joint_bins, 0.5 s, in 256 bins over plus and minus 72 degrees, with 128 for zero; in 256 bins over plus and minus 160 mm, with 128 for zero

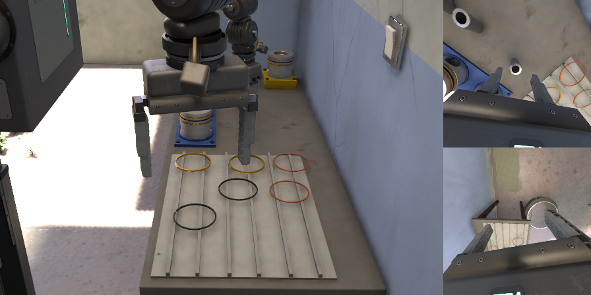R joints 149 51 -137 120 -77 30 -138, 418 -402 409, 0 0 -100, -97 -26 0, 110. L joints 91 56 -113 88 -61 -4 -28, 539 475 125, 13 3 -99, 51 -86 5, 60. Torso joints 829. Base. Camera 441 -913 700, 1 88 -47, 100 0 2

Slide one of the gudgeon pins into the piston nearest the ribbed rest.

128 128 128 128 128 128 128 255 126 120 126 112 123 142 137 139 129 128 128 128
